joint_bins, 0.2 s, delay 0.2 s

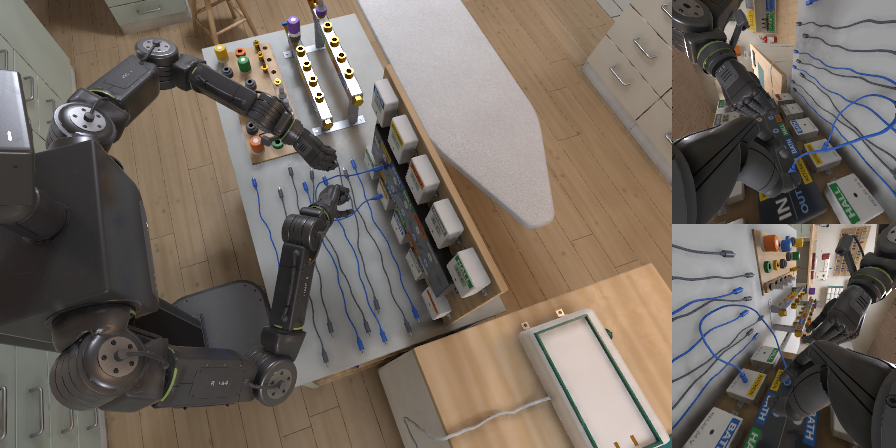R joints 36 16 -52 106 21 -58 -41, 545 49 189, 75 -5 -66, 7 100 0, 11, tips 13 22 104, 13 57 105, 5 36 62, -8 34 54, -18 33 48. L joints 49 62 -64 116 53 -31 -44, 546 178 204, 75 6 -66, -8 100 0, 12, tips 13 -22 104, 13 -57 106, 5 -37 61, -8 -34 54, -19 -34 49. Torso joints 845. Base. Camera 381 -348 1046, 13 38 -92, 95 -31 0

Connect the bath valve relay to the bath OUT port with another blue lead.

111 137 135 147 102 112 148 37 128 128 128 128 128 128 128 128 128 128 128 128 128 128 128 105 135 142 142 89 108 172 37 128 128 128 128 128 128 128 128 128 128 128 128 128 128 128 128 128 128 128
